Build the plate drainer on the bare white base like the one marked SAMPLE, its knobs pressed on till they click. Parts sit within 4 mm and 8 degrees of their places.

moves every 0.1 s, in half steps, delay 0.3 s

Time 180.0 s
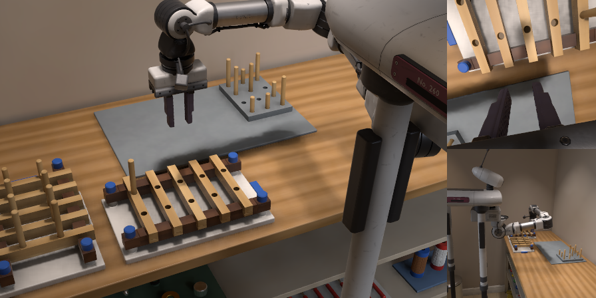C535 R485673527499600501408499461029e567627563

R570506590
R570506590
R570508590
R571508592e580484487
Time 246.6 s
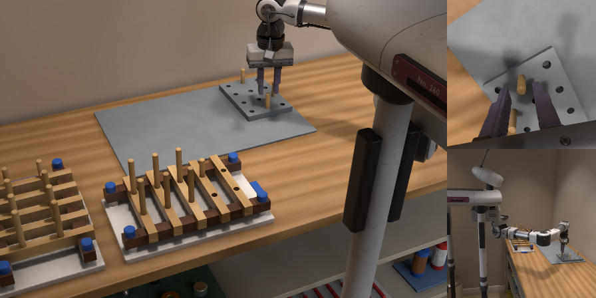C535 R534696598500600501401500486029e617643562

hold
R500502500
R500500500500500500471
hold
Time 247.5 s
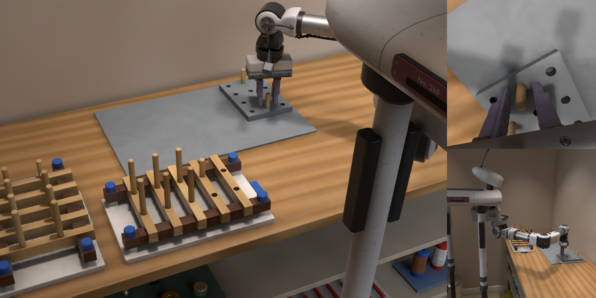C535 R534703598500600501401500486025e617646562

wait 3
R500492500
R500484500
R500472500
R500464496e500490500
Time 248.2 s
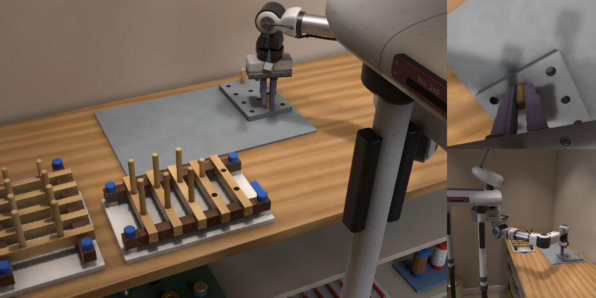C535 R534703598500600501401500486011e617646562

R494452475
R486444452
R477452424
R469468404
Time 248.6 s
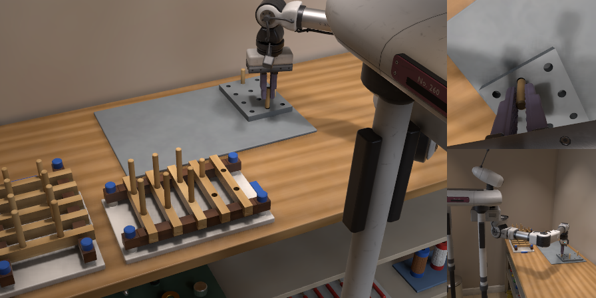C535 R534698598500600501401500486011e617644562

R467484393
R467488390
R467490390
R466490391
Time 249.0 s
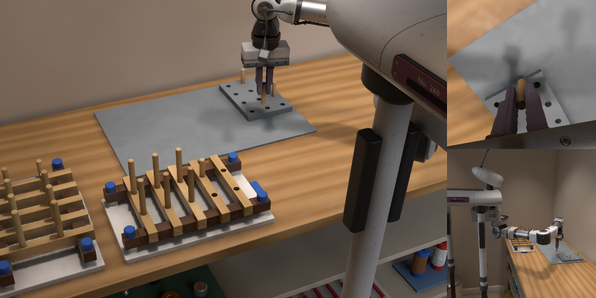C535 R530688584500600501401500486011e617639562

R466490391
R466488391
R467488390
R467490390
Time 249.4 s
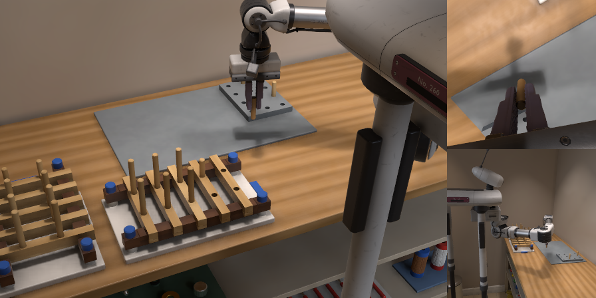C535 R523686561500600501401500486011e612637563

R466490391
R466490391
R466490391
R467490393
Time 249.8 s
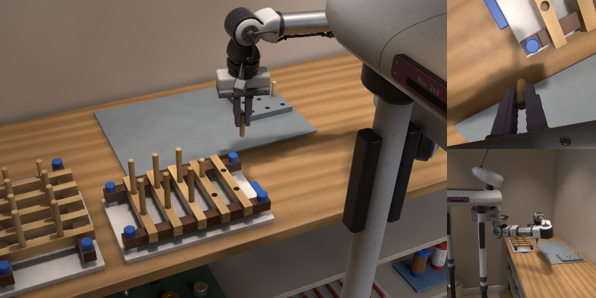C535 R516684539500600501401501486011e601633565

R468494392
R468500395
R472516409
R478530429
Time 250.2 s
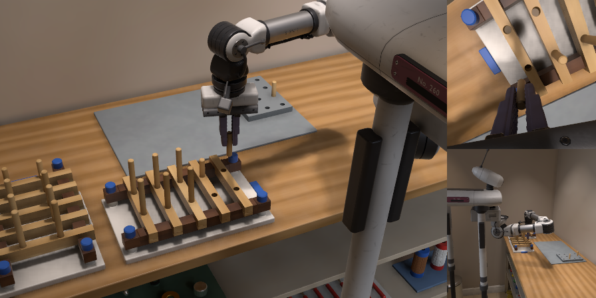C535 R508682516500600501401501486011e584629565

R487534458
R496528483
R500516496
hold
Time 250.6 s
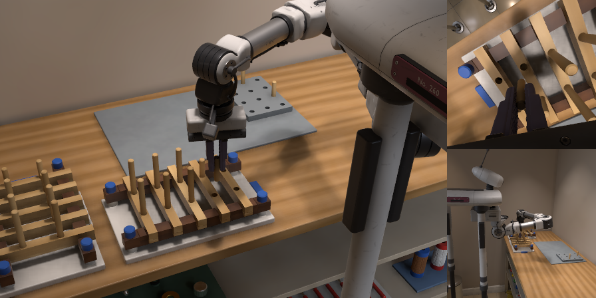C535 R502685497500600501401501486011e565626562

R498500501
hold
hold
R500504500
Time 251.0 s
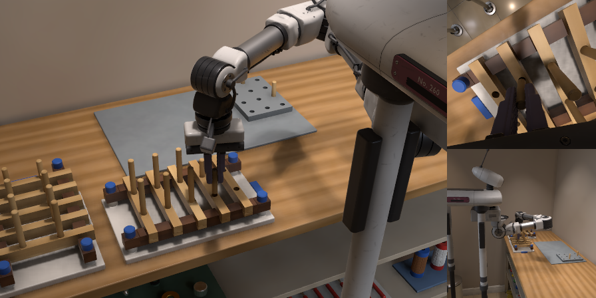C535 R502689495500600501401500486011e562628562

R498510501
R498514501
R501516502e498516501
R502518499
R500518500
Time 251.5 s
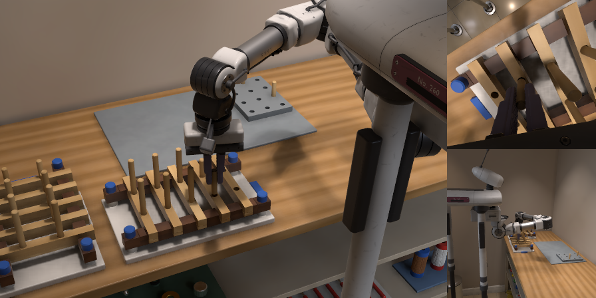C535 R502689495500600501401500486011e562628562

R500514500
R500510500
R500506500
hold
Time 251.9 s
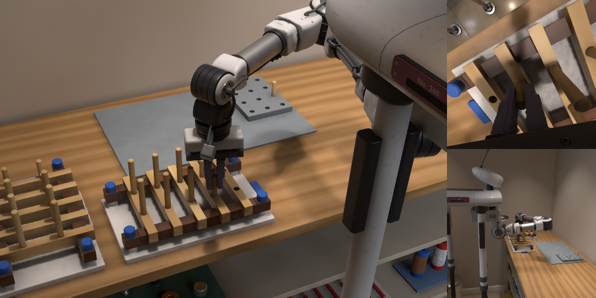C535 R502693495500600501401500486011e562631562

hold
R500500500500500500518
hold
hold
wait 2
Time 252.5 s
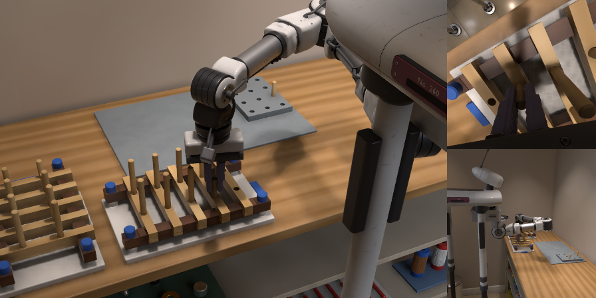C535 R502694495500600501401500486011e562632562

hold
hold
hold
hold
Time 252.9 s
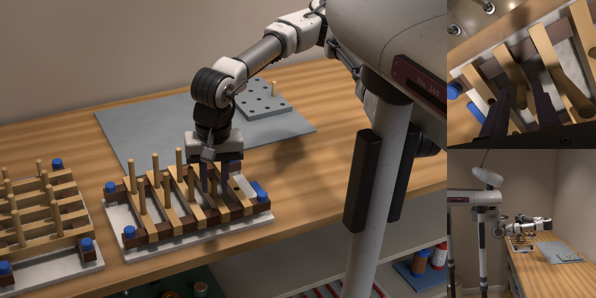C535 R502694495500600501401500486029e562632562

hold
hold
hold
R500490500
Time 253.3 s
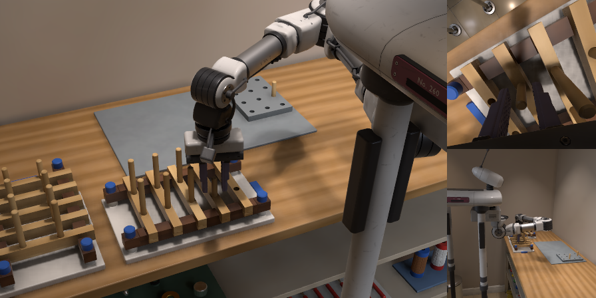C535 R502694495500600501401500486029e562632562

R500478500
R500464500
R500456504
R506454525
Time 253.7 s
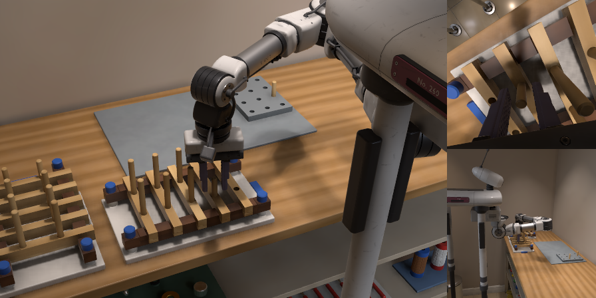C535 R502693495500600501401500486029e562631562

R515458550
R526474581
R532492601
R534506611500500500500
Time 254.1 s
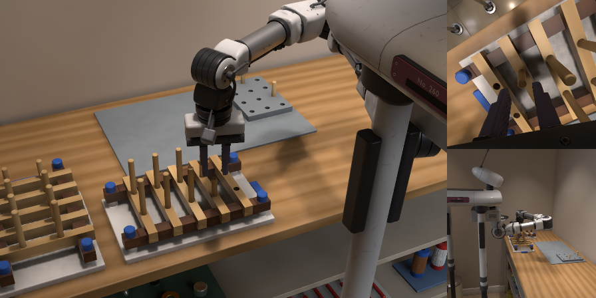C535 R503684498500600501401500486029e564628562

R534508611
R534510611
R534508611
R534508611
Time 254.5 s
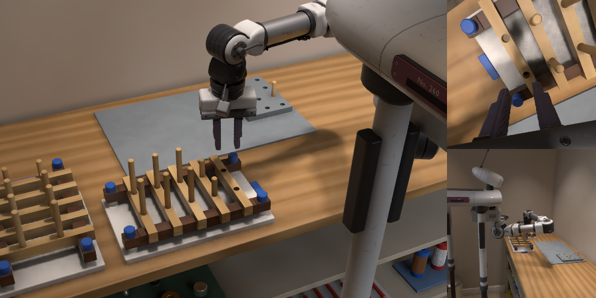C535 R509683519500600500401500486029e584629565

R534508611
R536510610
R534508611
R534508611
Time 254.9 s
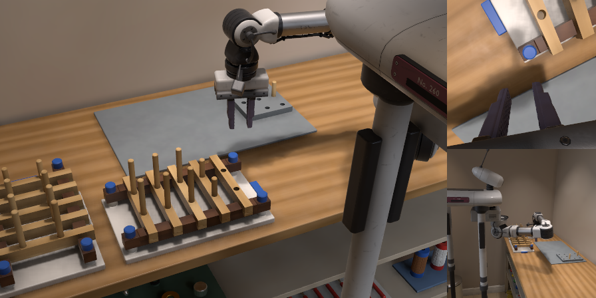C535 R516684542500600500401500486029e602634565

R534508611
R534508609
R534508609
R534508611
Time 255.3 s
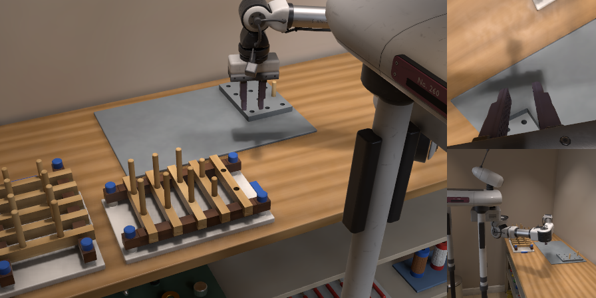C535 R524686565500600500401500486029e613637563

R534510611
R533508610
R532508608
R530512598
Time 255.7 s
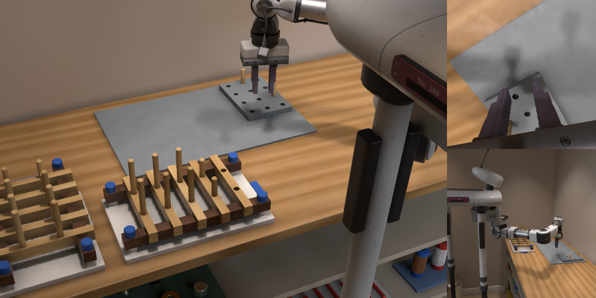C535 R531687588500600500401500486029e617638562

R524518582
R515520552
R506520527
R501512509
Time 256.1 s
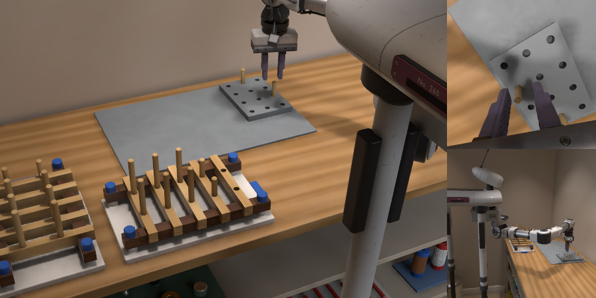C535 R538690609500600500401500486029e615639562

hold
hold
R500500500
R500502500
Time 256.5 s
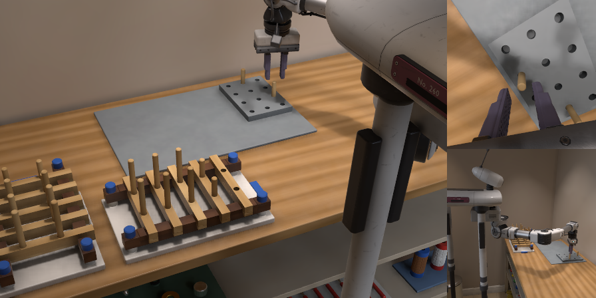C535 R539693615500600501401500486029e613641563

R500516500
R499530498
R500540500e503528501
R500540500
R500532500
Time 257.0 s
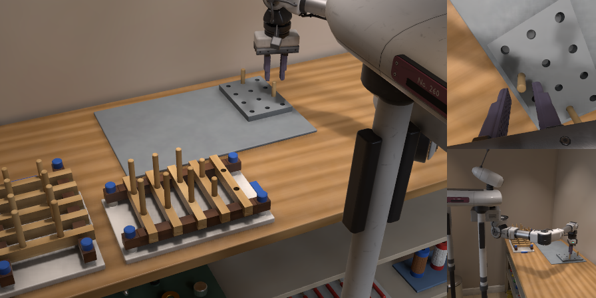C535 R539695615500600501401500486029e613641563

R500520500
hold
hold
R500500500500500500471
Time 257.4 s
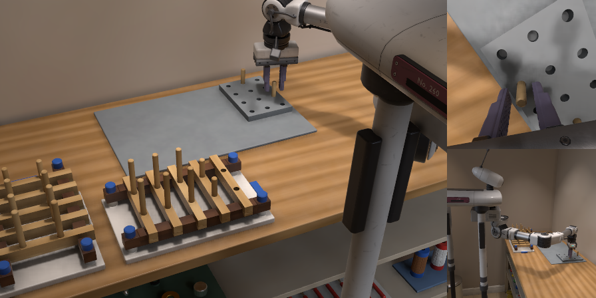C535 R539702615500600501401500486029e614646563

hold
hold
hold
hold
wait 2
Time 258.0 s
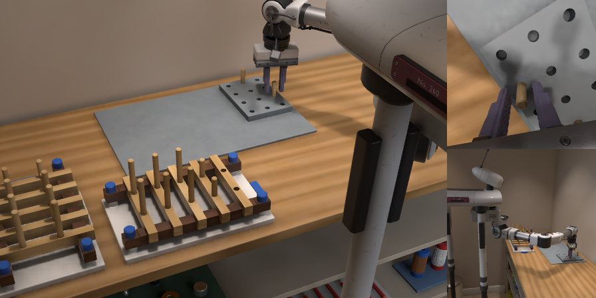C535 R539703615500600501401500486027e614647563

hold
R500492500
R500484500
R500472500
R500464496
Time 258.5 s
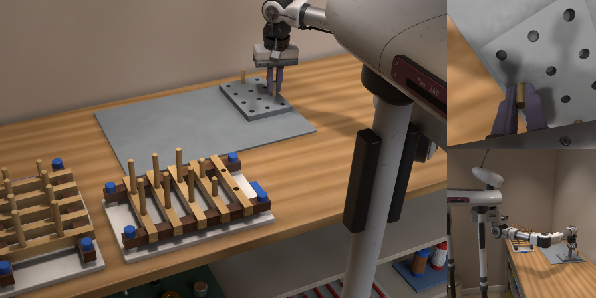C535 R539703615500600501401500486011e614647563

R493456478
R484452453
R476462425
R469476408
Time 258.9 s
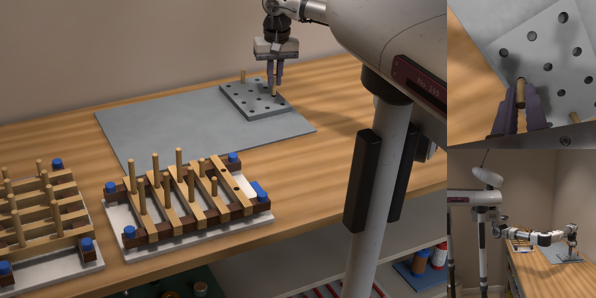C535 R539697614500600501401500486011e614644563

R465486399
R467488397
R467490397
R466490396
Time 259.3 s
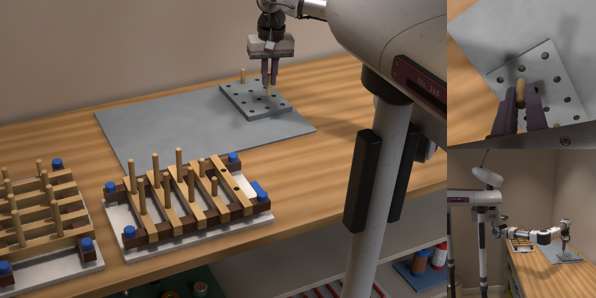C535 R534690598500600501401500486011e616640562

R464490397
R464488397e478496507
R466490396e472498508
R466490396
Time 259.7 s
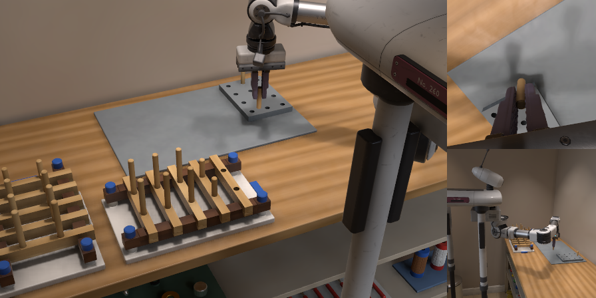C535 R527688577500600501401500486011e616638562

R464490397
R464488397
R467488397
R467490397
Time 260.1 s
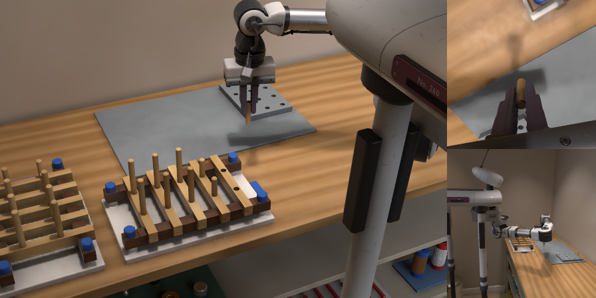C535 R519685555500600501401500486011e610637564

R467494397
R467498400
R471510414
R478522433
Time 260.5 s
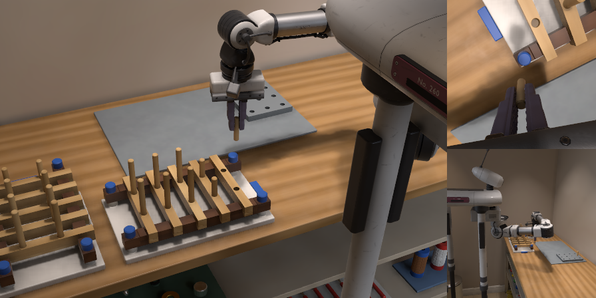C535 R512683534500600501401500486011e598633565

R487526461
R494524483
R500514496
hold
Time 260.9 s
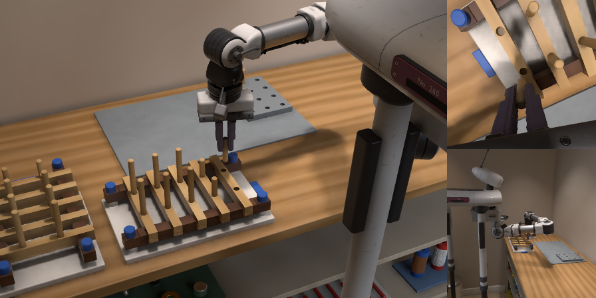C535 R507686518500600501401500486011e584631566

R500500500
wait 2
R499504503
R499510503
R498514501
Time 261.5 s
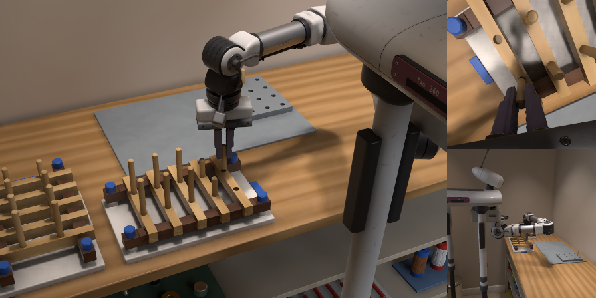C535 R506688516500600501401500486011e582633566

R500516500
R500518500
R500518500
R500514500
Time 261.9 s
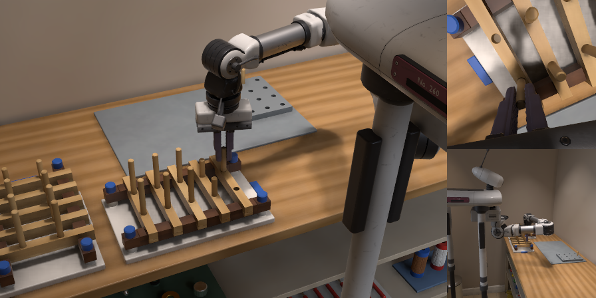C535 R506691517500600501401500486011e582634566

R500510500
hold
R500502500
hold
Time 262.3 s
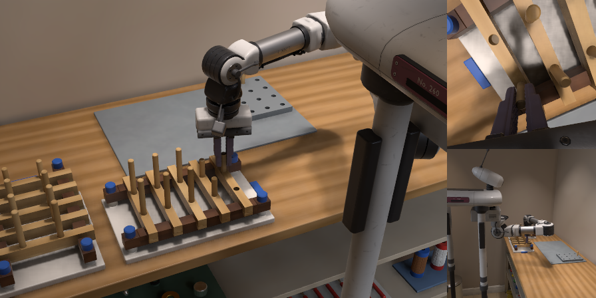C535 R506694517500600501401500486011e582635566

hold
R500502500500500500518
hold
hold
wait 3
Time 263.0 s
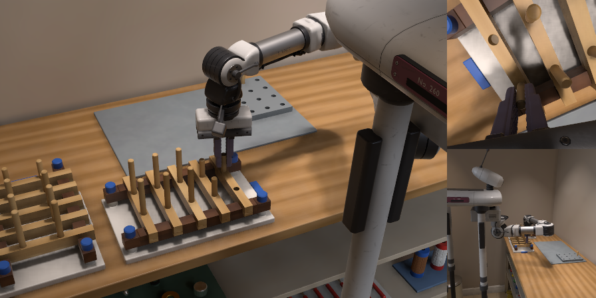C535 R506694517500600501401500486017e582635566

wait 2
R500490500
R500478500
R500464500
R500454504
R502452522
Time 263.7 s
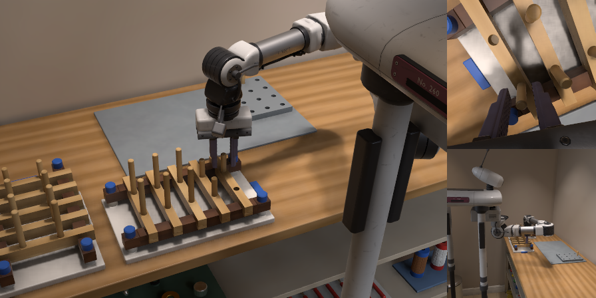C535 R506694517500600501401500486029e582635566

R504458547
R508476576
R509494599e554518503
R511506609
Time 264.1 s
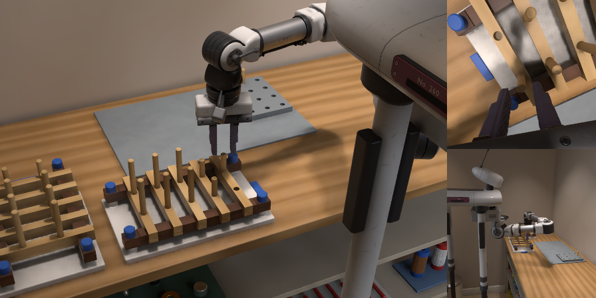C535 R506685518500600501401500486029e583631566

R511508609
R512508607
R511508609
R511510609
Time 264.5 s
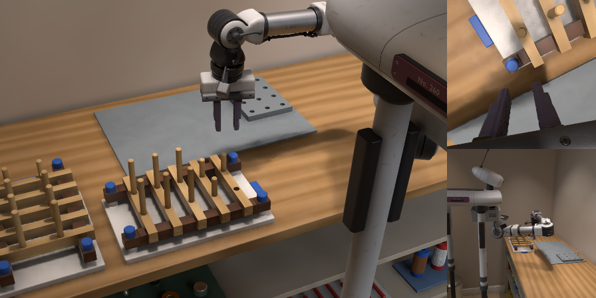C535 R509683540500600500401500486029e596634566

R511510609
R510508608
R510506608
R511508609
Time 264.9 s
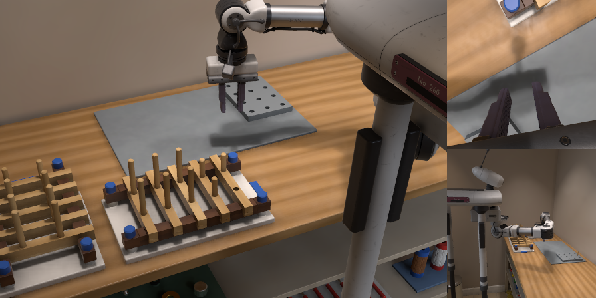C535 R511684559500600500401500486029e600636565

R511508609
R510508608
R510508608
R510510608
